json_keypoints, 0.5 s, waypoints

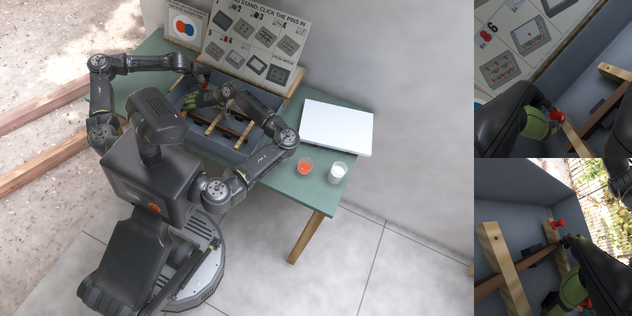R 440 69 837, 28 21 -94, -48 88 5, 96, tips 12 -36 106, 21 126 110, 4 126 112, -13 128 107, -30 122 87. L 552 132 859, 6 -1 -100, -96 27 -6, 0, tips 14 -36 124, 16 -56 125, 6 -45 63, -10 -43 57, -22 -42 52. Base. Camera -415 -462 2002, 51 21 -84, 46 -89 6
{"right": {"points": [405.6, 44.1, 949.8, 467.6, 18.0, 834.7, 411.9, 119.6, 840.2], "thumb": [12.1, -35.8, 105.9], "index": [20.7, 126.3, 110.1], "middle": [3.5, 126.2, 111.8], "ring": [-12.7, 127.7, 107.3], "little": [-29.6, 121.7, 87.5]}, "left": {"points": [544.8, 132.8, 978.3, 542.7, 134.7, 858.0, 561.9, 129.3, 859.2], "thumb": [13.9, -35.8, 123.7], "index": [16.1, -55.9, 125.1], "middle": [6.5, -45.1, 63.5], "ring": [-9.8, -42.8, 56.6], "little": [-22.0, -41.5, 51.5]}, "base": [0.0, 0.0, 0.000]}

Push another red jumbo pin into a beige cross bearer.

{"right": {"points": [409.0, 40.7, 932.9, 468.3, 15.9, 816.1, 412.5, 117.3, 823.9], "thumb": [22.6, -29.7, 110.1], "index": [25.4, 117.9, 115.1], "middle": [3.5, 125.6, 112.0], "ring": [-12.8, 127.6, 107.4], "little": [-29.8, 123.1, 86.6]}, "left": {"points": [547.0, 132.4, 978.1, 539.5, 136.0, 857.6, 566.3, 128.5, 858.9], "thumb": [13.5, -29.8, 123.7], "index": [15.0, -63.2, 125.2], "middle": [6.5, -45.1, 64.5], "ring": [-9.9, -42.9, 56.3], "little": [-21.6, -41.5, 51.5]}, "base": [-0.1, 0.1, 0.000]}
